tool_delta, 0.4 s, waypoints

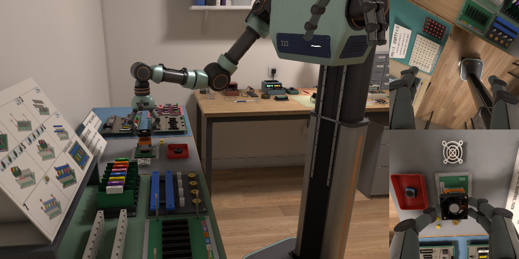R -202 425 1207, 0 100 0, -99 0 -10, 46, tips 0 -31 145, 12 31 147, -12 31 147. L 271 31 625, 0 100 0, -48 0 88, 126, tips 0 75 145, 12 -74 147, -12 -74 147. Base. Camera 526, 0 33 94, 100 0 0

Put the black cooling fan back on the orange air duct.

R500500510500500501486t500509498i500493499m500493499 L500500500500500500500 B499499500
